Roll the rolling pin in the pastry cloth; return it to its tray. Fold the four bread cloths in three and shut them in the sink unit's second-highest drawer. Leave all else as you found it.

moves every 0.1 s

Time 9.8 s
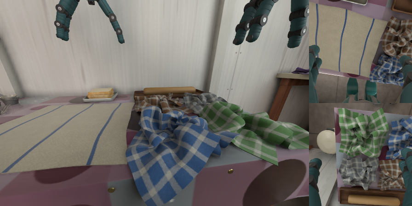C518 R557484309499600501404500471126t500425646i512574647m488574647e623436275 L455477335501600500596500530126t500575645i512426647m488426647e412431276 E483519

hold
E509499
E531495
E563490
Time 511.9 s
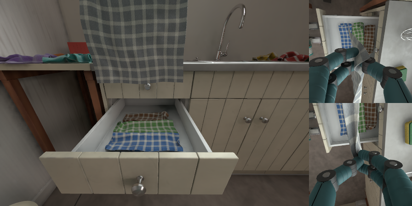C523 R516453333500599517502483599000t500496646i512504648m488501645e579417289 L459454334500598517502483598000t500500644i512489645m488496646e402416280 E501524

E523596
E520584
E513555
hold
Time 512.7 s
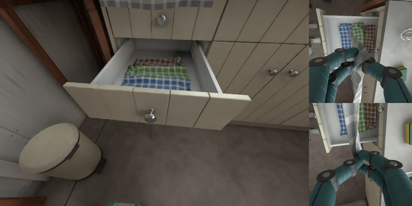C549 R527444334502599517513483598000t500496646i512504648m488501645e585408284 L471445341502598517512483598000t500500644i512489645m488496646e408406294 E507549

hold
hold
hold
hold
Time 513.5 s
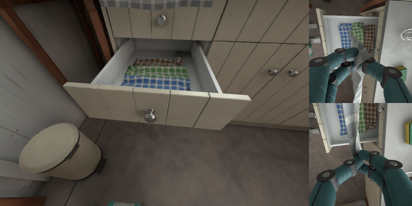C549 R527444334502599517513483598000t500496646i512504648m488501645e585408284 L471445341502598517512483598000t500500644i512489645m488496646e408406294 E507549

hold
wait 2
R500506501 L500506500
R500514502501500500500 L500514501501500500500
R501524503502499500500 L500524502502499500500
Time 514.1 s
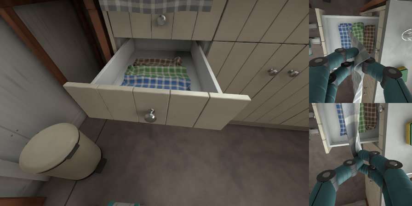C549 R527447334502598517513482598000t500496646i512504648m488501645e586409284 L471448341502598518512482598000t500500644i512489645m488496646e407407294 E507549

R502531504503499500500 L501530503503499499500
R502535504503499499500 L501533503503500499500
R501535504503499499500 L501535503503500499500
R501534504503499500500e506510503 L501535503503499500500
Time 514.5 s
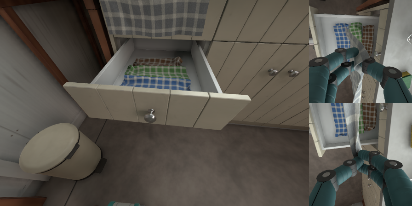C549 R527459336502598521511479597000t500496646i512504648m488501645e590415286 L471460342503598522511478597000t500500644i512489645m488496646e404412296 E507549

R501534504503500500500 L501533503503499500500
R501531503504500500500 L500530502503500499500e496507502
R501528503504499500500 L500528503503500499500
R501525503503499499500 L500525503503500499500
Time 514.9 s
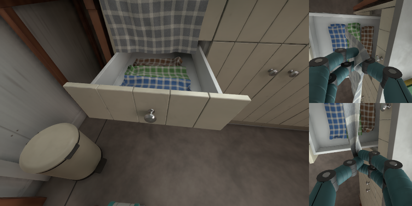C549 R528475338502596527510473596000t500496646i512504648m488501645e593419287 L472476344503596527510473596000t500500644i512489645m488496646e403416297 E507549

R501523503503500499500 L500523503503500500500
R500522503503500500500 L500522503503500500500
R500522503503500500500 L500522503503500499500
R501522502503500500500 L500521503503500499500
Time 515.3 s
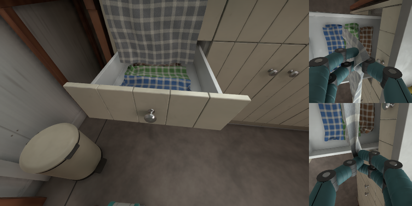C549 R528485340503595531510469595000t500496646i512504648m488501645e593424289 L472486345503595531510469594000t500500644i512489645m488496646e402420299 E507549

R500521502504500500500e501506502 L500521503503500500500
R500521503504500500500 L500522502503501500500
R500520503503500499500 L500521502503501500500
R501516502502500499500 L500516502503500499500e502503502
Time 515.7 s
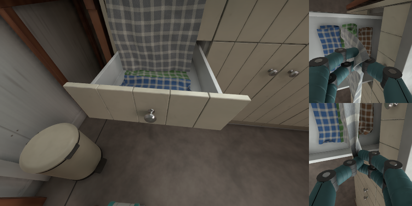C549 R528493341503593536509464593000t500496646i512504648m488501645e593427291 L472494347504594535510465593000t500499644i512489645m488496646e402424301 E507549

R501512501502500500500 L501511502e502500501
L500504501501500500500e501501501
hold
R500500500 L500500500
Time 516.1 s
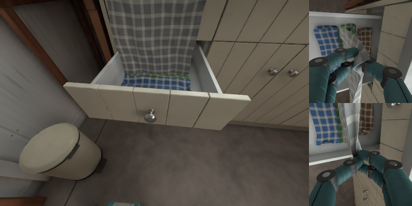C549 R528497342504593538509462592000t500496646i512504648m488501645e594429291 L472498347504593537510463592000t500499644i512489645m488496646e402424301 E507549

hold
L500500500
R500500499 L500500499
R500501498 L499501498
